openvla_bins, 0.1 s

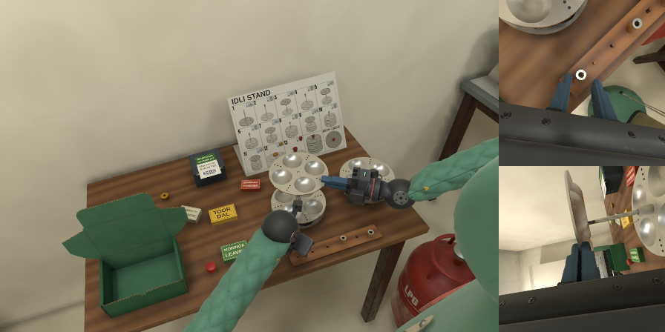R 225 44 1062, -94 -17 29, 9 70 71, 3. L 145 233 1042, 33 40 85, 78 39 -49, 30. Base. Camera 991, -9 -70 -71

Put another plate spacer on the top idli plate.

128 128 128 128 128 128 0 128 128 128 128 128 128 69 128 128 128
